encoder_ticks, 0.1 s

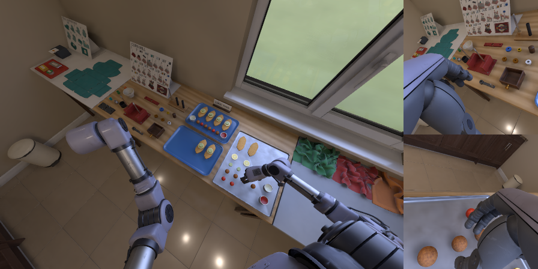R joints -32 43 110 74 -60 -77, 234 -352 68, 0 -1 -100, 25 97 -1, 44, tips 15 17 124, 23 76 126, 5 76 125, -11 40 66, -27 37 59. L joints 37 -18 97 -18 -96 -2, 608 165 390, 0 0 -100, -100 0 0, 96, tips 15 12 123, 26 -105 124, 5 -106 125, -16 -106 122, -40 -102 103. Torso joints 758. Base. Camera 219 -28 913, 44 -20 -88, -42 -91 0
1689,2535,3299,2891,1367,1177,44,15,17,124,23,76,126,5,76,125,-11,40,66,-27,37,59,2467,1843,3148,1842,953,2025,96,15,12,123,26,-105,124,5,-106,125,-16,-106,122,-40,-102,103,758,0,0,2048

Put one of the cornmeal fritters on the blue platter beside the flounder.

1639,2574,3285,2946,1403,1110,44,15,17,124,23,76,126,5,76,125,-11,40,65,-27,37,59,2467,1843,3148,1842,954,2024,96,15,12,123,26,-105,124,5,-106,125,-16,-106,122,-40,-102,103,758,0,0,2048
